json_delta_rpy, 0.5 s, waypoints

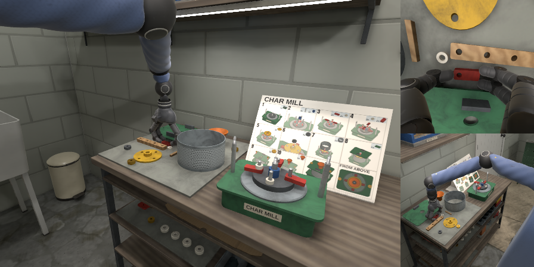R 870 91 17, 1 0 -100, -29 96 0, 49, tips 0 -39 162, 15 33 160, -15 32 160. Base. Camera 351 -758 433, 61 71 -35, 76 -65 1

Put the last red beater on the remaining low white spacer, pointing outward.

{"arm": {"position": {"x": 0.0, "y": -1.5, "z": 6.0}, "rotation": {"roll": -0.1, "pitch": -0.1, "yaw": 0.4}, "grip": 0.21, "thumb": {"thumb_x": 0.0, "thumb_y": 6.5, "thumb_z": -2.7}, "index": {"index_x": 0.0, "index_y": -3.9, "index_z": -0.7}, "middle": {"middle_x": 0.0, "middle_y": -2.4, "middle_z": -0.3}}, "base": {"forward": 0.0, "left": 0.1, "turn_left": 0.0}}
